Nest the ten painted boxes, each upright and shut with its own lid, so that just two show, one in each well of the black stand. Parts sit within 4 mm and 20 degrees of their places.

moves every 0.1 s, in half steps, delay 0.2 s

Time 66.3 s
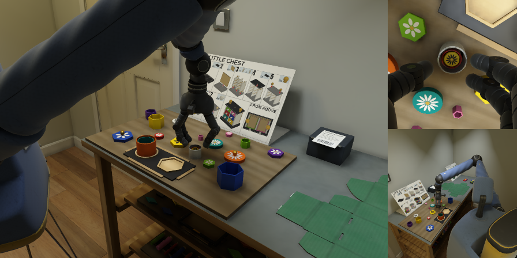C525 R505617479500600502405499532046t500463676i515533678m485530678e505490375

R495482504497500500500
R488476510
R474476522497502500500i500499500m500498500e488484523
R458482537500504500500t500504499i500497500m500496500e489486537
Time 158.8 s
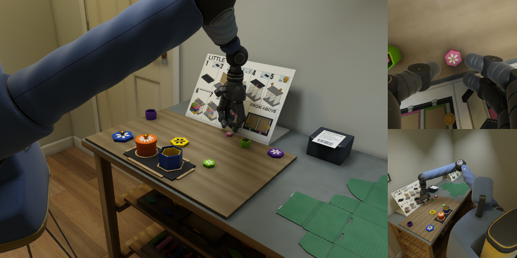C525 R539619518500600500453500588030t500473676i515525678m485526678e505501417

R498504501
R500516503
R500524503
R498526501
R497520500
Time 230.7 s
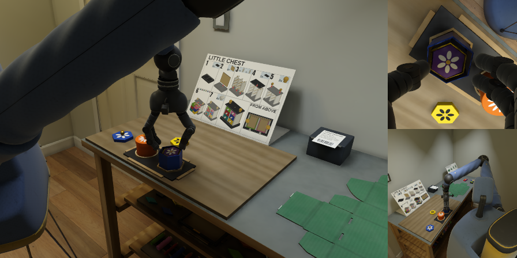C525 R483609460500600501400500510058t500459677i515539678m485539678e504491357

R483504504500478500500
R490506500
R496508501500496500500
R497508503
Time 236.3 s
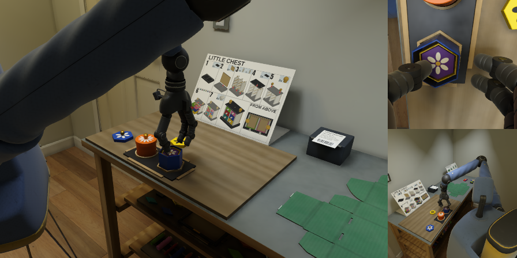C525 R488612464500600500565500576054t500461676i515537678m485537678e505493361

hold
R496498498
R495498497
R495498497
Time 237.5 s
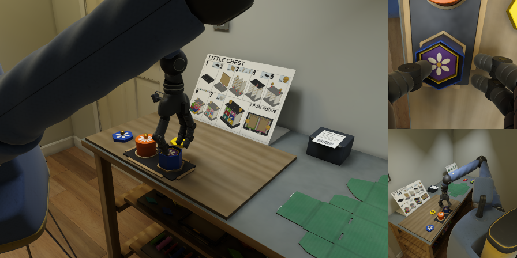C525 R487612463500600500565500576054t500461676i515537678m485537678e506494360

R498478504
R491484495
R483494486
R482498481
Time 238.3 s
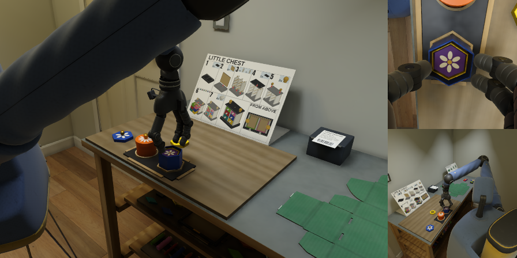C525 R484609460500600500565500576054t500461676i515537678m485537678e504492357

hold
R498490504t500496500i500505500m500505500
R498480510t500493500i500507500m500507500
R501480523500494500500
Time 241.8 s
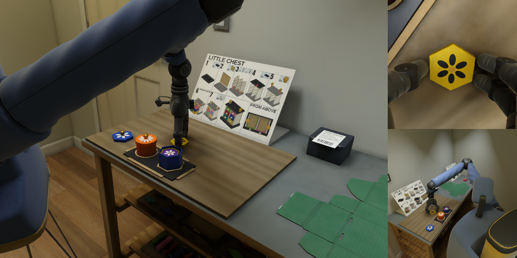C525 R490626499500600500506500600063t500456676i515542678m485541678e508498399

Rt500505500
Rt500502500i500498500m500499500
Rt500503500m500499500
Rm500498500
R498498501
R498492501
R498484501
R497472500500496500500
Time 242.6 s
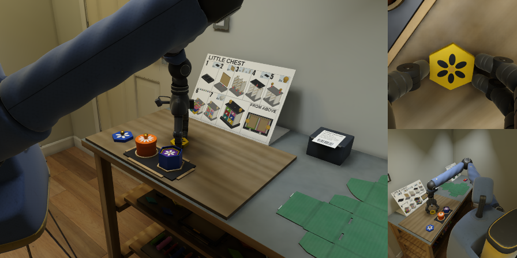C525 R490625499500600500506500600057t500459677i515539678m485538678e508497400

R497460497500494500500
R497448487500488500500e484468474
R496440470500484500500e481462458
R495440450500480500500e483464439
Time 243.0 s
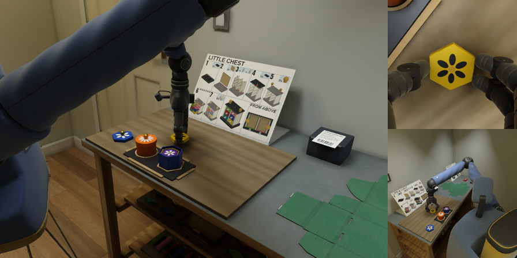C525 R490619499500600500502500600057t500459677i515539678m485539678e506495398

R494448430500478500500e485470422
R495460419500476500500e487476412
R494470411499476498500
R494482414497478500500
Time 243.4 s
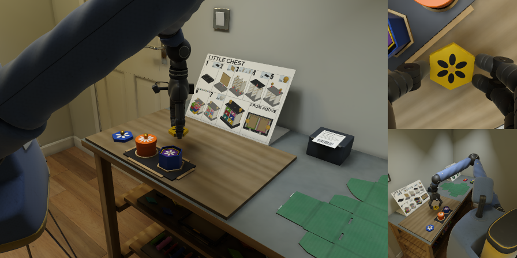C525 R490608486500600501487499599057t500459677i515539678m485539678e502487385

R494490427497480500500
R496500444498484501500e496502444
R497508461498490501500
R498510478
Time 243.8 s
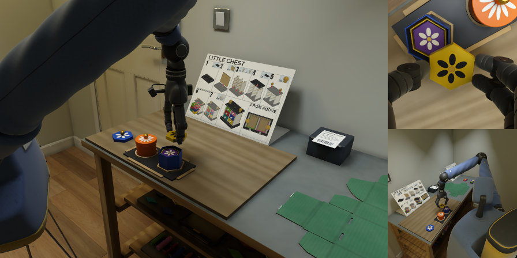C525 R489605469501600501471499596057t500459677i515539678m485539678e500484366

hold
hold
hold
hold
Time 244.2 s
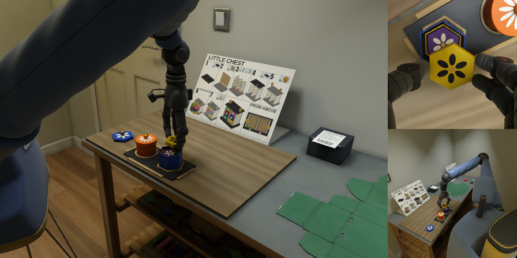C525 R489607465500600500468500595057t500459677i515539678m485539678e500485361

R490500490499498498500
R483502483
R479504478500498500500
R481506480
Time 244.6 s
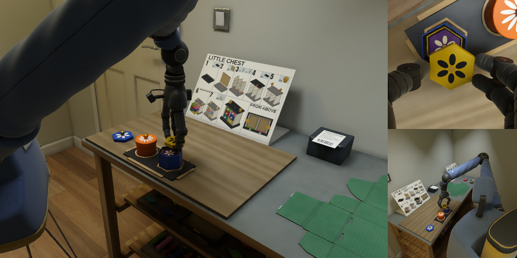C525 R488607464500600500468500595057t500459677i515539678m485539678e500485361

R487508485
R491510492
R494512499
R496514501
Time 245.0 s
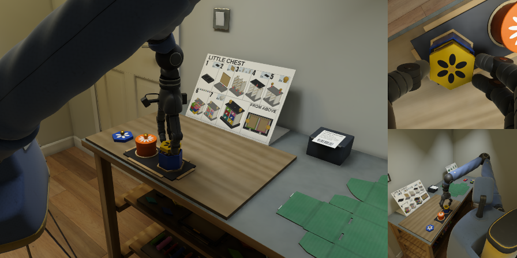C525 R485609460500600500467500594057t500459677i515539678m485539678e500486358

hold
hold
hold
Rt500496500i500503500m500503500
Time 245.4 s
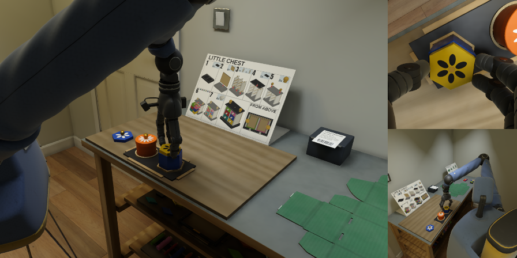C525 R484611460500600500467500594057t500459677i515539678m485539678e501487358

hold
Rt500496500i500503500m500503500
Rt500496500i500503500m500503500
Ri500503500m500503500
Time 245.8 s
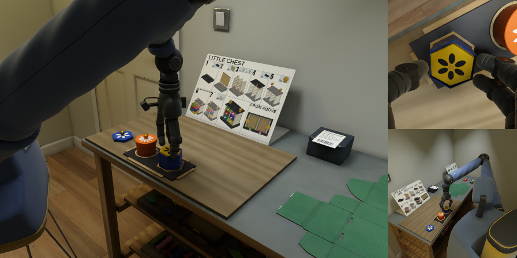C525 R484611460500600500467500594062t500456677i515541678m485541678e501487358

Rt500497500i500503500m500503500
Rt500497500i500503500m500503500
Ri500503500m500503500
Ri500503500m500503500
Ri500503500m500503500
hold
Ri500502500m500502500
Ri500501500
R497490503500506500500e495494494
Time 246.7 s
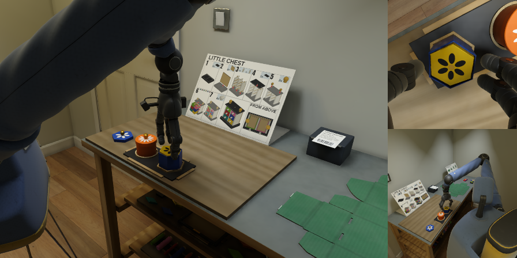C525 R484611460500600500467500594074t500451677i515547678m485547678e501487358

R495480507500514500500
R493478516500524500500
R492482528500532500500
R491488533500534500500
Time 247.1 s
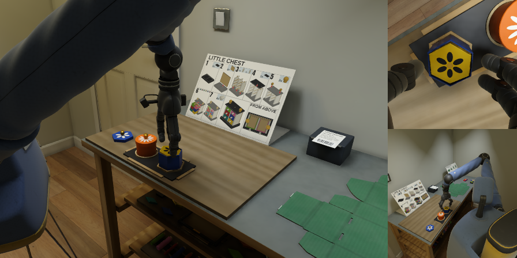C525 R484609460500600500474500597075t500451677i515548678m485548678e500486358

R490492534500534500500
R487496534500534500500e503498532
R488498533500534500500
R490502526500528500500
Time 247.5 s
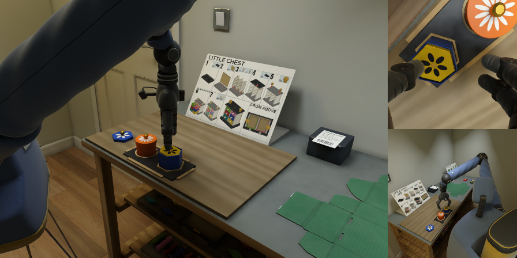C525 R482607467500600500499500600075t500451677i515548678m485548678e500485364

R492506519500522500500
R496508511
R497508505
R498508501502500499500
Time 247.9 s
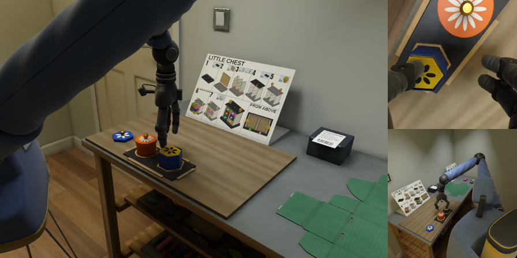C525 R481608472500600500518500598075t500451677i515548678m485548678e501485370

R497508500
R497508500500500500500
R497508503
R497508503
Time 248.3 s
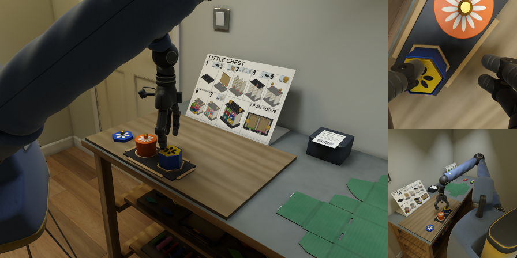C525 R481610472500600500519500598075t500451677i515548678m485548678e502487371

R498508501
hold
hold
hold
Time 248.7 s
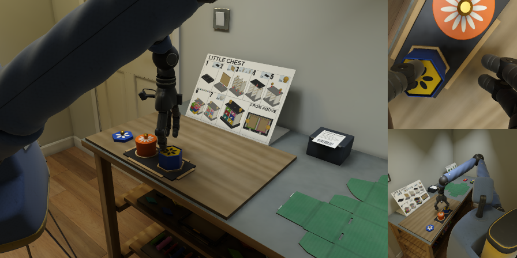C525 R481611472500600500519500598075t500451677i515548678m485548678e503488372

R500502503
hold
R500502503
Rt500501500
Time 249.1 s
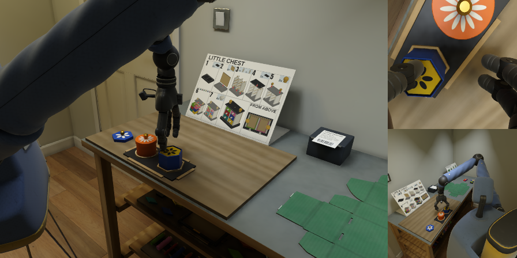C525 R481611473500600499519501598076t500450677i515548678m485548678e503488373

R498500501
R500494500
R500486497t500502500
R502478483t500501500e492490468
R503474466e489488452
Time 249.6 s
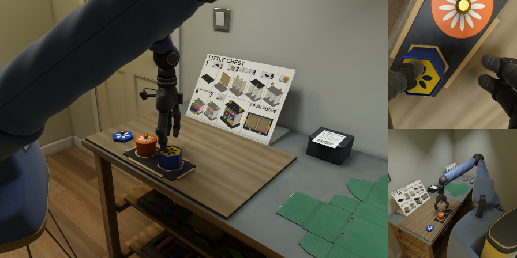C525 R482611473500600500519500598075t500450677i515548678m485548678e503488373

R507482455e494498443
R509498451e498510444
R510508458e502514455
R506508469e505512468
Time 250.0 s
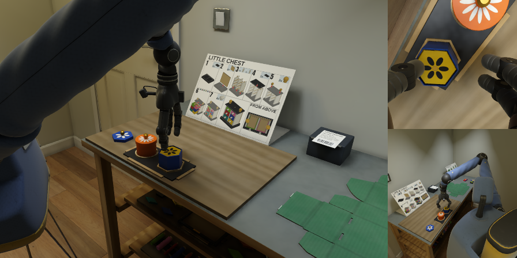C525 R483607465500600500518500598074t500451677i515548678m485548678e501486364

R500504484e504508483
hold
hold
hold
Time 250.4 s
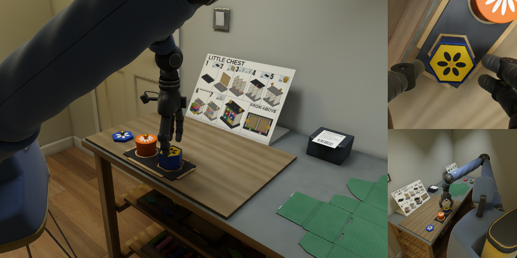C525 R484609459500600500518500598074t500451677i515548678m485548678e501487357

R497488503t500497500i500503500m500503500
R494478505
R484472516500494500500
R472472526500486500500m500501500
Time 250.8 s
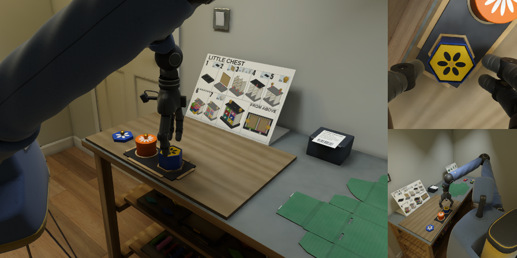C525 R484608460500600500519500598077t500450677i515549678m485549678e501487357

R459476539500478500500e488478539
R450482549500472500500
R443486557500468500500
R439488561500464500500
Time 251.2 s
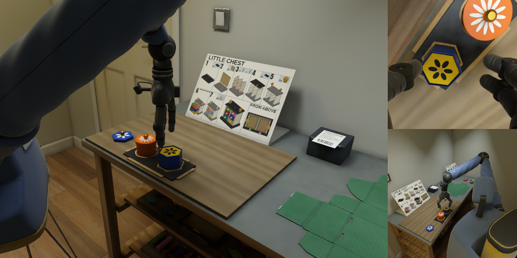C525 R478603466500600500507500600080t500448677i515550678m485550678e498483362

R437492562500464500500e487482573
R437496562500464500500e486482574
R436498563501464502500e487488573
R436500563501464502500
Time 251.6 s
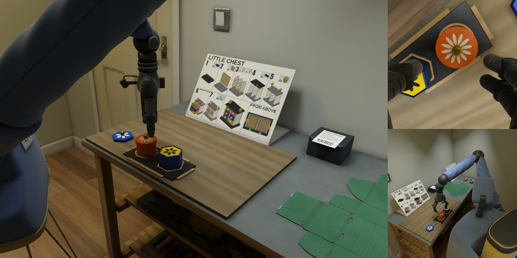C525 R466601479500600499481501598080t500448677i515550678m485550678e496478378

R437502562503464500500
R437504562502464499500
R437510562500466500500e479498579
R437516562501464502500e478500580
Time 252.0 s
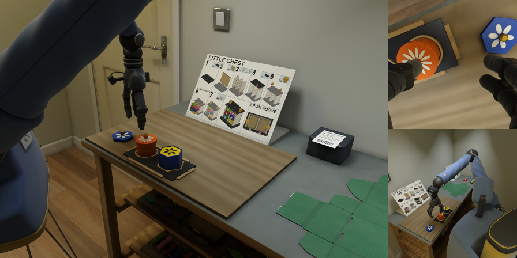C525 R453602492500600500455500589080t500448677i515550678m485550678e492476395

R440524559501464502500
R446532554503466500500
R459544539502470499500
R473546524500474500500
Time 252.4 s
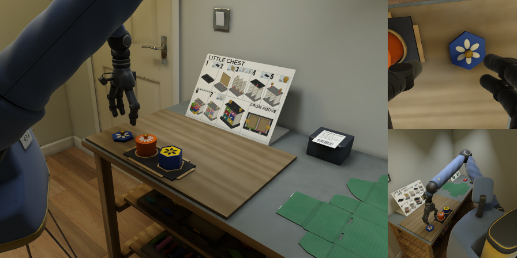C525 R440606505500600500433500575080t500448677i515550678m485550678e487475413

R485542513501482502500e504522530
R494534505501488502500
R498518501
hold
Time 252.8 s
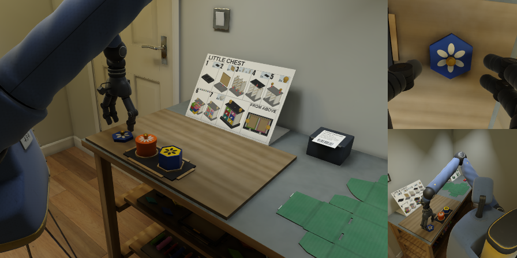C525 R436616510500600500422500562080t500448677i515550678m485550678e486479425

R497498500
hold
R498500501
R498508501
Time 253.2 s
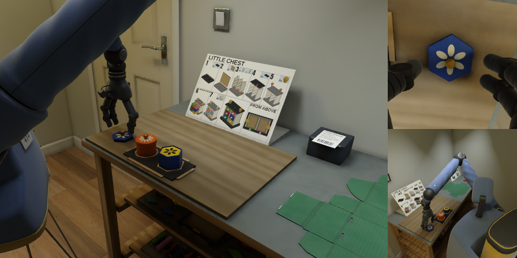C525 R436617510500600500421500561080t500448677i515550678m485550678e486480426

R499518498
R499524498
R499524498
R497524500
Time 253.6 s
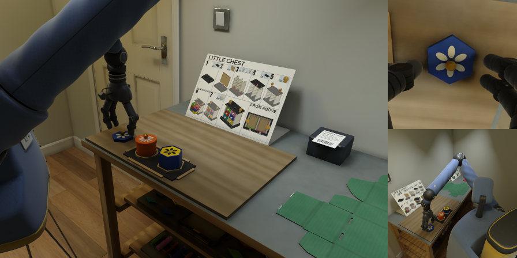C525 R436620510500600500421500561080t500448677i515550678m485550678e487482427

R498522501
R498516501
R498510501
hold
